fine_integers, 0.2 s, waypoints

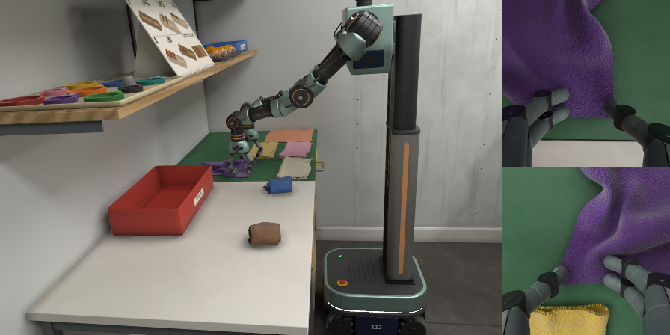R 574 -96 25, 0 5 -100, 100 9 0, 40, tips 0 -29 146, 12 28 147, -12 28 146. L 586 91 26, -1 -7 -100, -100 3 0, 40, tips 0 29 145, 12 -28 147, -12 -28 147. Base. Camera 222 1783 630, 17 -93 -32, -98 -16 -7
57407,-9599,2492,-20977,-22882,-526,4022,0,-2924,14560,1152,2819,14662,-1151,2797,14629,58620,9130,2587,21475,-22177,717,3979,0,2921,14510,1152,-2768,14682,-1152,-2768,14691,0,0,0

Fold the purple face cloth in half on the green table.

57455,-9617,1852,-20983,-22880,-531,4067,0,-2944,14556,1151,2865,14694,-1151,2892,14649,58706,9074,1922,21474,-22178,719,4041,0,2948,14516,1152,-2828,14705,-1152,-2786,14732,3,-10,2
